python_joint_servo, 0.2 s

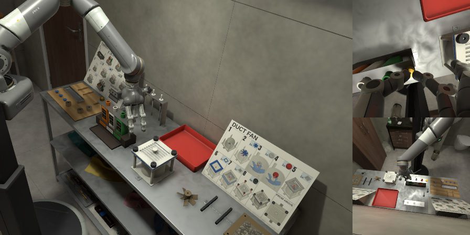R joints 23 56 -50 108 44 56 26, 302 -462 177, 0 0 -100, -84 -55 0, 3, tips 0 -14 173, 30 95 176, 0 12 175, -30 98 175. Torso joints 939. Base. Camera -779 -708 978, 82 2 -57, 11 -99 13
arm.servo_j([0.409, 0.970, -0.878, 1.877, 0.773, 0.970, 0.451])
arm.gripper.move(0.003)
arm.move_thumb(0.000, -0.014, 0.173)
arm.move_index(0.030, 0.095, 0.176)
arm.move_middle(0.000, 0.012, 0.175)
arm.move_ring(-0.030, 0.098, 0.175)
torso.move(0.939)
base.move(0.000, 0.000, 0.000)

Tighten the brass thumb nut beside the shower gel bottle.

arm.servo_j([0.379, 1.008, -0.914, 1.883, 0.824, 0.998, 0.628])
arm.gripper.move(0.000)
arm.move_thumb(0.000, -0.005, 0.169)
arm.move_index(0.030, 0.094, 0.176)
arm.move_middle(0.000, -0.005, 0.167)
arm.move_ring(-0.030, 0.095, 0.177)
